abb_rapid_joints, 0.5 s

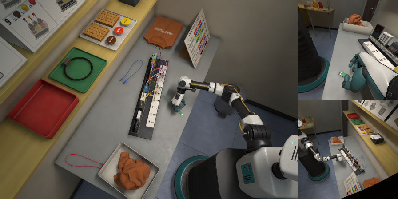R joints 1 66 76 112 -86 -54, 318 -479 49, -32 32 -89, 69 72 0, 15, tips 18 26 106, 17 68 107, 6 44 74, -10 40 66, -22 39 60. Torso joints 366. Base. Camera 560 107 1352, 0 -45 -89, -100 -3 2
MoveAbsJ [1.2,66.4,75.9,111.9,-85.9,-54.2], vmax, fine, tool0;
g_MoveTo 14.5;
Set_thumb [17.5,26.1,106.3];
Set_index [17.4,67.6,107.3];
Set_middle [5.8,43.7,74.4];
Set_ring [-9.8,40.1,66.0];
Set_little [-21.7,39.1,59.7];
Set_torso [365.6];
Set_base [0.0,0.0,0.0];

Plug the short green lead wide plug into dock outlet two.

MoveAbsJ [1.6,63.0,74.6,108.6,-85.8,-55.7], vmax, fine, tool0;
g_MoveTo 14.7;
Set_thumb [17.4,26.8,106.4];
Set_index [17.3,67.6,107.3];
Set_middle [5.8,43.8,74.4];
Set_ring [-9.8,40.6,66.0];
Set_little [-21.5,39.1,59.7];
Set_base [0.0,0.1,0.0];
